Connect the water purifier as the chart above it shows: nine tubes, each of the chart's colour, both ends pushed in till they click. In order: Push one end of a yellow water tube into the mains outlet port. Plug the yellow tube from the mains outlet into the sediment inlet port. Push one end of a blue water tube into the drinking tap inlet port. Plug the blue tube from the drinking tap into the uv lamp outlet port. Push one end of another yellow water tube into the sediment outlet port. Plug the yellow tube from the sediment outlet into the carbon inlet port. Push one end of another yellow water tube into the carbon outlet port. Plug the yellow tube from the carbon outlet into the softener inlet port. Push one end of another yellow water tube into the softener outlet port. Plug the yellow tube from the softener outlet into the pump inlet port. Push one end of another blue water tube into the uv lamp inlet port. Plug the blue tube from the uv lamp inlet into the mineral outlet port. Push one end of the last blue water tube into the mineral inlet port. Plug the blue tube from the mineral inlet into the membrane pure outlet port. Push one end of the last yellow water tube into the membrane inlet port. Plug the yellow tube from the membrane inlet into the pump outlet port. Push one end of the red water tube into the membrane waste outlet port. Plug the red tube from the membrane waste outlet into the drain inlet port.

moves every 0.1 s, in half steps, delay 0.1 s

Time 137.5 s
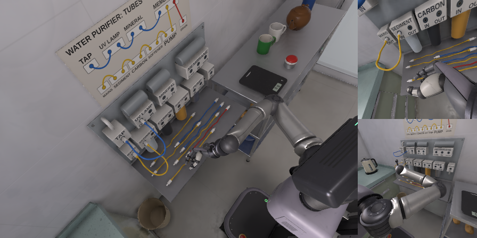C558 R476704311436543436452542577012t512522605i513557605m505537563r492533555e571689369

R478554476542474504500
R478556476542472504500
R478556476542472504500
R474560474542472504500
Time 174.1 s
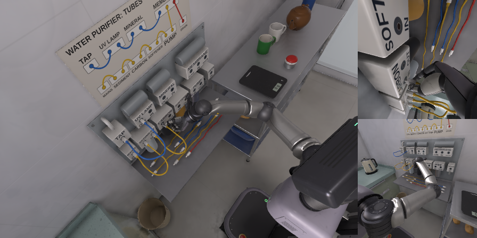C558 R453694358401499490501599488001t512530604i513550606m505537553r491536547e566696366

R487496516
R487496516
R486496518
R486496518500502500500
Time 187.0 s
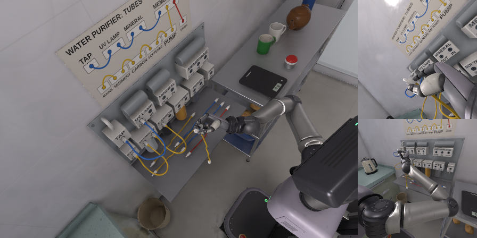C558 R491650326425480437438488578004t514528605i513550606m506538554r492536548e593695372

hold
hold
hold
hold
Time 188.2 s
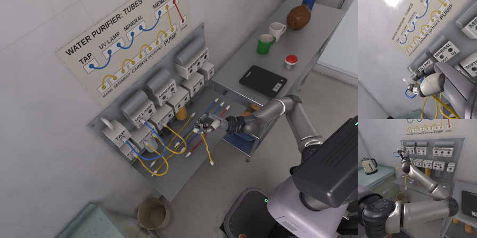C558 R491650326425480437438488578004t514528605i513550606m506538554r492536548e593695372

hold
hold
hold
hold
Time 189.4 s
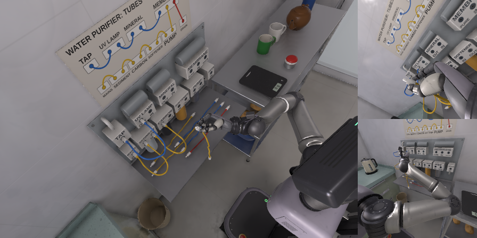C558 R494650327419474447442518580003t514528604i514550606m506538553r492536547e595688373

R516504504457508478500
R514514508457506478500
R512526512455506479500
R510546517455508479500
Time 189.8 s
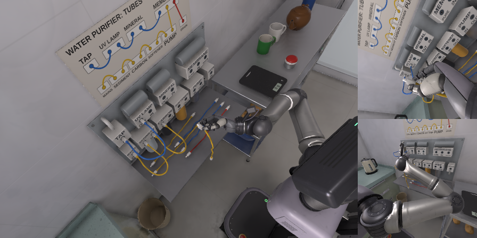C558 R496651329414473457449544574003t513528604i514550606m506538553r492537547e596685373

R509562521455508479500e531498498
R507580525456508480500e540510497
R505592530456506480500
R504602532457506478500
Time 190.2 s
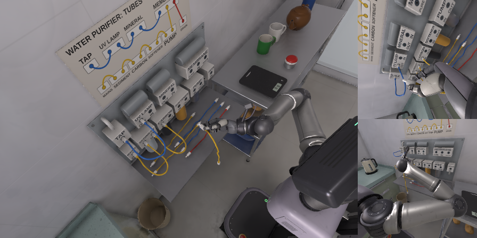C558 R497661333409473468459567562003t513528604i514550606m506538553r492537547e602686373

R503604534455506477500
R499602534455508477500
R493598536455508479500
R482588538456508480500
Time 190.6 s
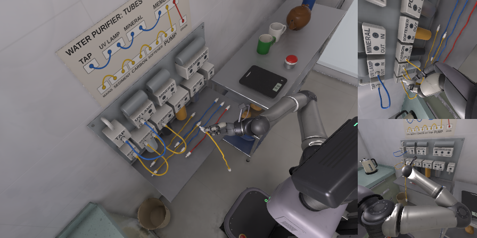C558 R498678340405478478470584544003t513528604i514550606m506538553r492537547e607690372

R468578541459508479500
R453562541461506479500e466524503
R439550542461506479500
R431540541462506482500t504510497
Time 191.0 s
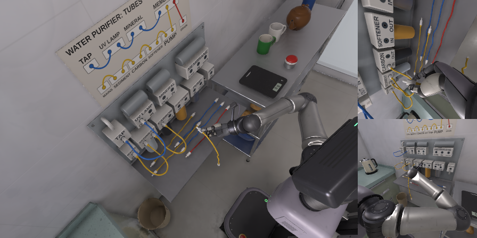C558 R492691347402485486482595524003t513528604i514550606m506538553r492537547e604694372

R427532541464506483500
R427524541468506484500
R429518540469506485500
R439510537477504488500
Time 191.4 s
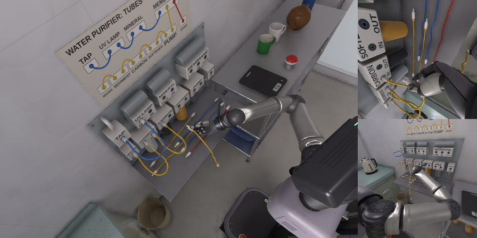C558 R480697354401493491492600504003t514528604i514550606m506538553r492537547e593695372

R449504533482504492500t501510497i501489496
R460496529487502495500t501509497i501490496e460502496
R464490528489502495500e458498496
R464484528492502494500i501490497e463498495
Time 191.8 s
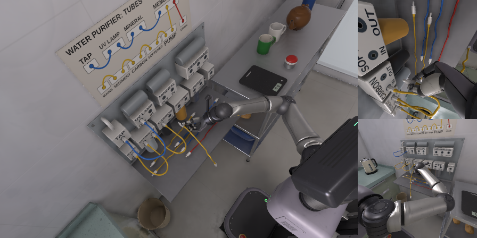C558 R472698360400497493497600494003t514528604i513550606m506538553r492537547e585695372

R467484527493502495500
R477488519494502498500
R488492508
R496496500
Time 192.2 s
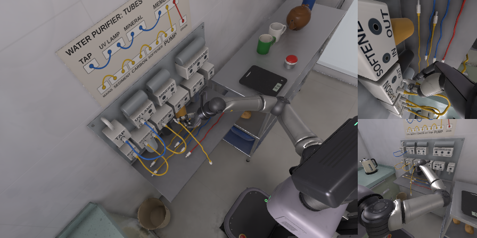C558 R467696364400499494499599490003t514528604i513550606m506538553r492537547e581695371

hold
hold
hold
hold
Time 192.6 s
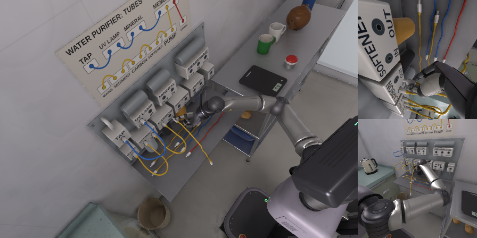C558 R467696364400498495499599489003t514528604i513550606m506538553r492537547e580695371

hold
hold
hold
hold
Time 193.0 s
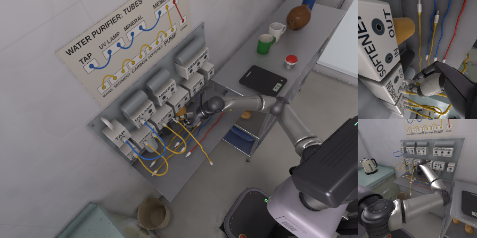C558 R467696364400498495499599489003t514528604i513550606m506538553r492537547e580695371

Rt500509497i502489496
hold
hold
hold
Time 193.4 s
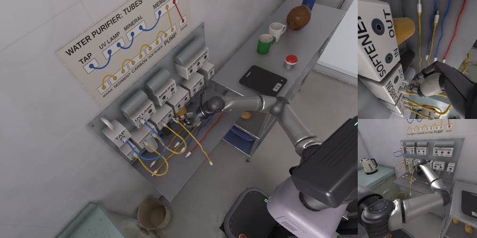C558 R467696364400498495499599489003t513528604i513550606m506538553r492537547e580695371

hold
hold
hold
hold
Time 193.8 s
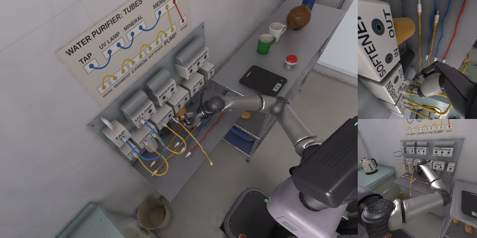C558 R467696364400498495499599489003t512528604i513550606m506538553r492537547e580695371

hold
R491496505
R485494511
R479494515
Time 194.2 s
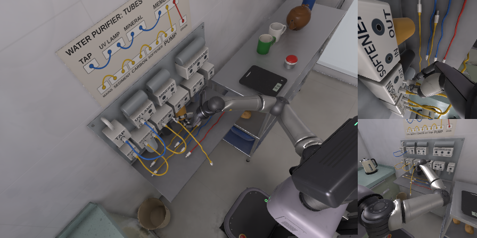C558 R466695365400498495499599489003t512528604i513550606m506538553r492537547e580694371

R479494515
R485494511504500502500
R491494507505500504500
R495496502508500508500
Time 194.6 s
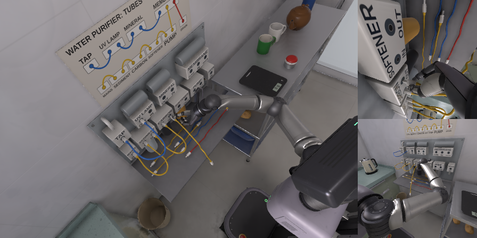C558 R463695367400498495499599490003t512528604i513550606m506538553r492537547e577694370

R495494502507500509500
R497496501506500507500t501511497i502487496
R497496501t501513496i502485495
Rt502514496i503483494
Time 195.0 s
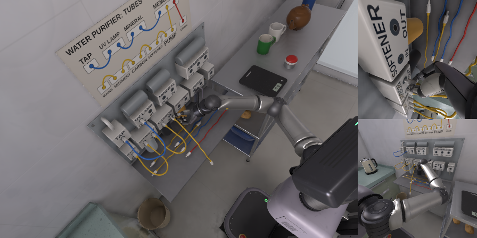C558 R463694368400495494495600493003t513529604i513551606m506538553r492537547e578695370

Rt502515495i504480492
Rt502517494i504478491
Rt502518493i504478490
R495496502t503526487i506470484
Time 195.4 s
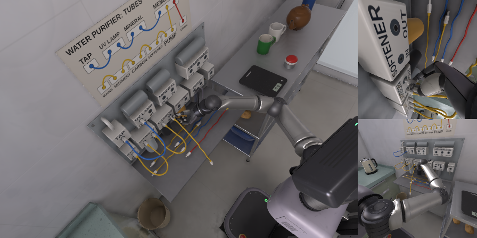C558 R463694368400494494495600493002t512530604i513550606m506538553r492537547e578695370

R491494505t504531483i507465479
R487492510i507465478
R485492511t505531483
R484492513
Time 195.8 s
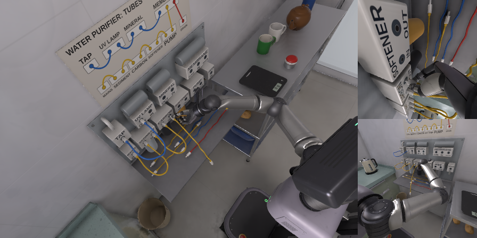C558 R462694368400495494495600493000t511531604i513550606m506538553r492537547e577694370

R486492514
R485492515
R483490515
R483490515
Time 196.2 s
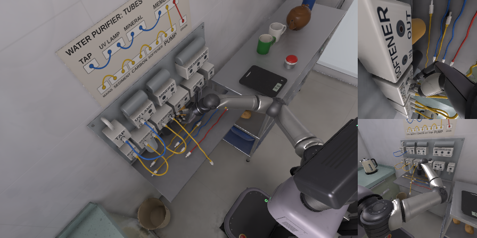C558 R461694369400495494495600493000t510532603i513551606m506538553r492537547e576694370

R482490512
R485490509
hold
R490492504
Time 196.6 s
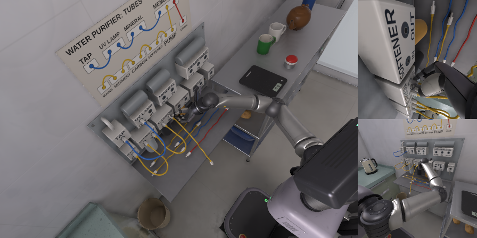C558 R461694370400495494496600493000t509533603i513552606m506538553r492537547e575694370

R495496496
R499498491
R503498488
hold
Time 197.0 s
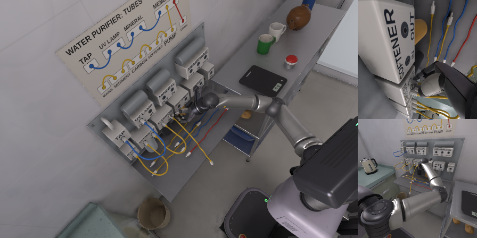C558 R461694370400495494495600493000t510532603i513552606m506538553r492537547e576694370

hold
R501496492
hold
hold
R500498496t504524488i505472486
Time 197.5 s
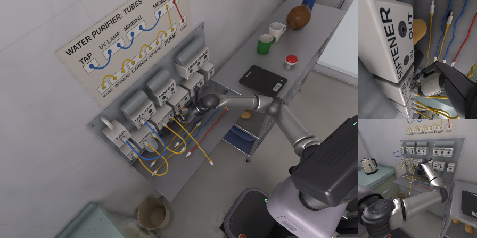C558 R461694370400494495495600493000t511532603i513551606m506538553r492537547e576694370

R499498497t501509497i501490497
Rt500499500i500501500
R505498498t500498500i500502500
R532498502t500497500i500503500
R565500505501500498500t500496500i500503500
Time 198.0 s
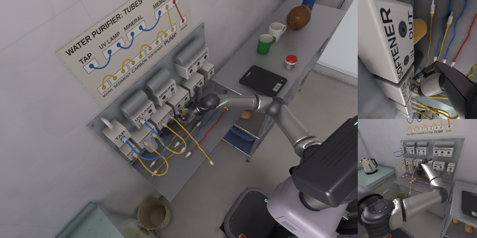C558 R461694370400494494494600493004t511530603i513554606m506538553r492537547e577694370

R600502505499502497500t501491500i500507499m500499504r500499504e597508512
R621504496495504496500t502492501i500504499m500500505r500497505
R627514482485508494500m500500505r500498505
R623524465477512488500t501497501i499500500m500500505r500499504
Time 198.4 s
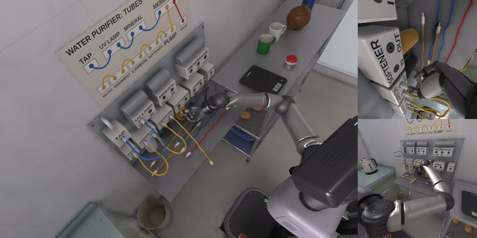C558 R477695371400495496496600492014t512522604i513559605m506537557r492534551e594695372

R606534453468516484500m500500504r500500504
R587540447462518482500m500500504
R572542448458520480500m500500502
R564544446458520480500
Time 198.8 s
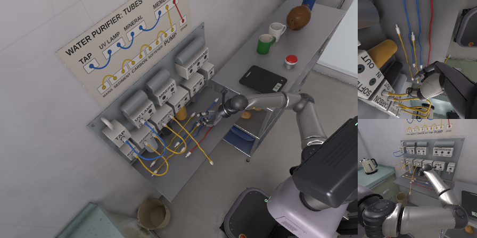C558 R494700364400503505502597475016t512520605i512560606m506537562r492534555e609693371

R561544447459522479500
R559544447459522479500e542498487
R558542449459522479500e540496487
R557542448458520480500e541498485
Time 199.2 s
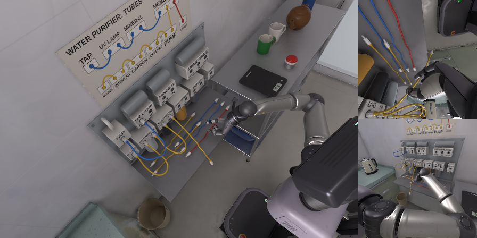C558 R504708357403517515508588453016t512519605i512560606m506537562r492534555e616692369

R551542452460520481500
R545542454460520481500
R536542461460522481500
R528542464459522479500
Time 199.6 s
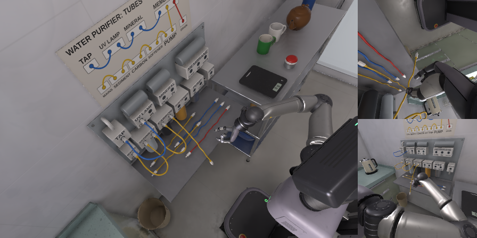C558 R513716349407531521510574433016t512519605i512560606m506537562r492534555e622691367

R518542468459522479500
R510540472458520480500
R504540474460520481500
R501540477460522481500
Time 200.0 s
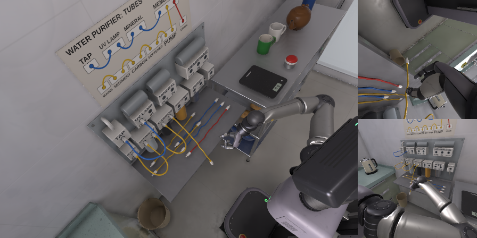C558 R517723345415547523508555417016t512519605i512560606m506537562r492534555e622692367

R501542477461522479500
R501542477459522479500
R501540477458522480500
R501540477460522481500
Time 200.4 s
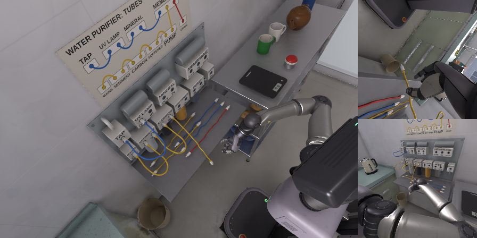C558 R517730341424561520503534406016t512519605i512560606m506537562r492534555e620695367

R502540479460522481500
R500542478460520481500
R498542480458522480500
R495544481460522481500e486528498
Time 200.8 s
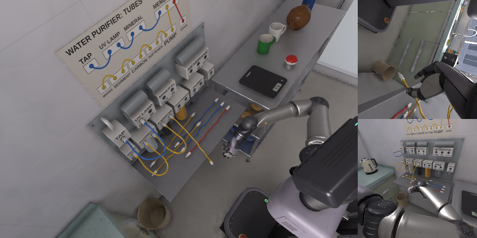C558 R518737337433573514493513401016t512519605i512560606m506537562r492534555e618697367

R487544484460522481500
R479548487460520481500
R464550493460522481500
R453552498462520482500
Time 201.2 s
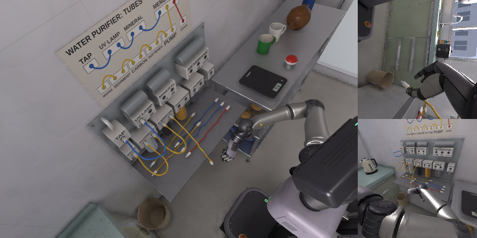C558 R516745335443582504481491402016t512519605i512560606m506537562r492534555e615703367

R461538501473514487500
R476522501484508491500
hold
hold
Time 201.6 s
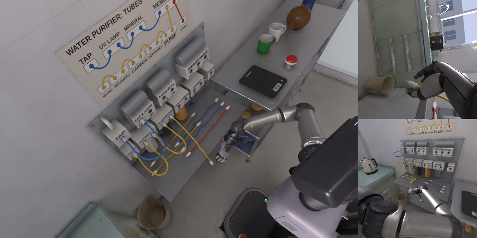C558 R511751335449586495473478406016t512519605i512560606m506537562r492534555e609707368

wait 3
R500498500
hold
hold
R482502490500502504500
R465506481499502508500
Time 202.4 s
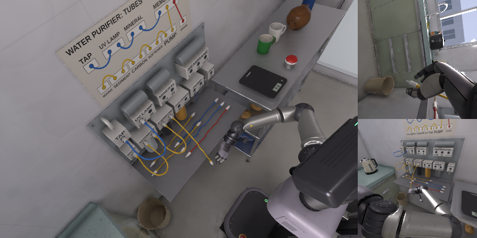C558 R511752335450586495472478406016t512519605i512560606m506537562r492534555e609707368

R454510481498502510500
R454512485
R469508491
hold
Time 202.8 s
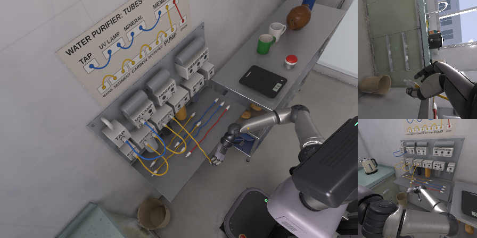C558 R504753332446584495472476407016t512519605i512560606m506537562r492534555e603711367

R494500498
hold
hold
Rt500506500i500494500
hold
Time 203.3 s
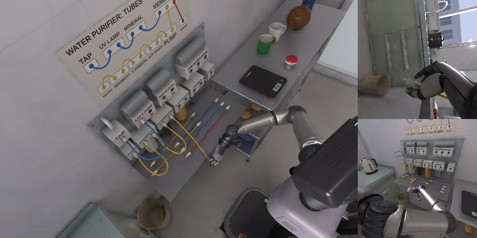C558 R503754332445584495472476407015t512521605i512558606m506537562r492534555e603711367

Ri500494500
Rt500505500i501494500
Rt500505500i501494500
Rt500505500i501494500
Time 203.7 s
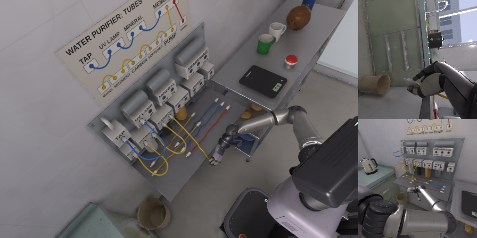C558 R503754332445584495472476407005t512527605i513551606m506537562r492534555e603711367

Rt500503499i500496499
Rt501508497i501491496m500500499r500500499
Rt501513495i502486494m500500497r500500497
Rt502515495
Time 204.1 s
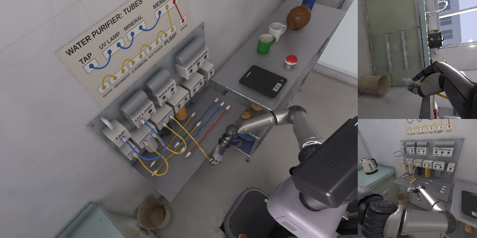C558 R503754332445584495472476407003t512527604i513549605m506537561r492534554e603711367

Rm500500497
Ri503487495m500500497r500500498
Rr500500498
Rm500500497r500500498
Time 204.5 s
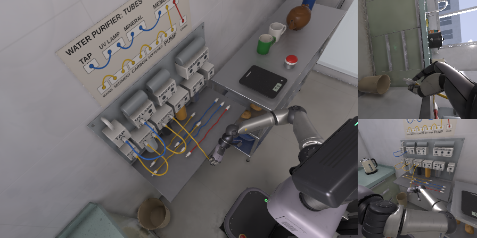C558 R503754332445584495472476407003t513528604i515549605m506537557r492534551e603711367

hold
Ri500486495m500500498r500500498
R501494498502500501500m500500498
R507468499509496504500
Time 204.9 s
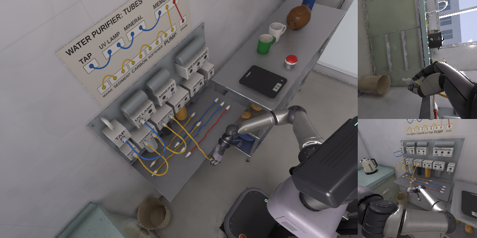C558 R503753332445584495472476407003t513528604i513549605m506537555r492534549e603711367

R515438500518490510500m500501498r500501498e519474506
R523416507527484513500e527462509
R524412516534482517500e529460508
R522420531538480518500
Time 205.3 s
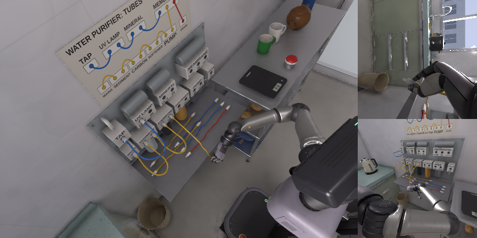C558 R505742333440580501480486403003t513528604i513549605m506538553r492535547e606706369

R520432541540478519500r500501499
R517444546539478521500
R516450550541476521500
R514456554541478521500
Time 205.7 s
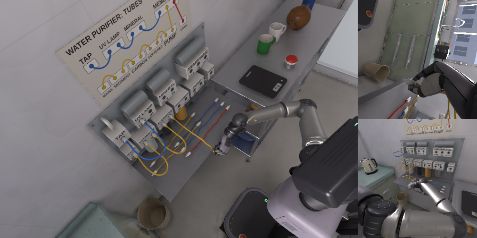C558 R508732341430571510492507401003t513528604i513549605m506538553r492536546e611700369

R516458554542478520500
R515458556542478520500
R514458556542478520500
R514458556542478520500
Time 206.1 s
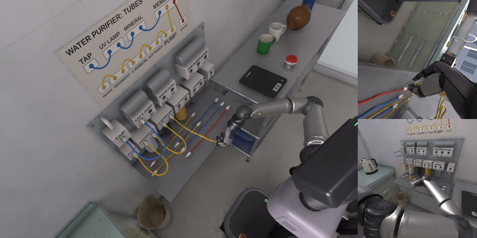C558 R510725351421559516503530405003t513528604i513549605m506538553r492536546e615696369

R511458552540478519500
R507460551540478519500
R499460545541478521500
R490462539541478521500
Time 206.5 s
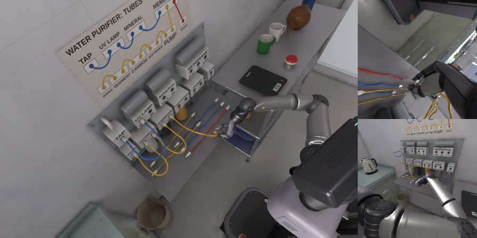C558 R512718359413546517510551414003t513528604i513549605m506538553r492536546e618693368

R482462534541478521500
R473462528542478520500
R468462525542480520500e480506507
R464462524542480520500e475512507
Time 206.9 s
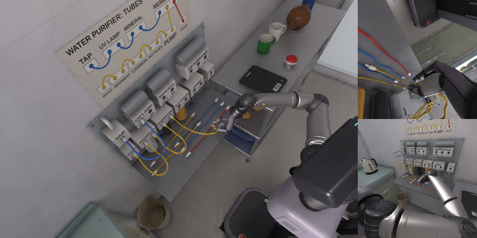C558 R508711364406531515512570430003t513528604i513549605m506538553r492536546e617692369

R463464521541480521500e475504507
R462464523541478521500e477492508
R461464521541478521500
R462464523541478521500
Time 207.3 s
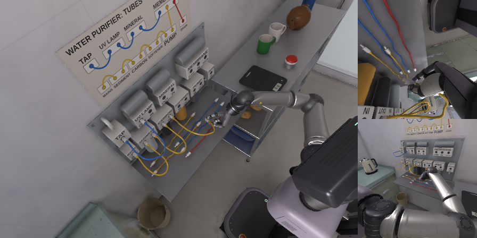C558 R502705368402517509510586449003t513528604i513549605m506538553r492536546e613692370

R461464521542478520500
R454464522542478520500
R444464520540478519500
R428466522539478521500
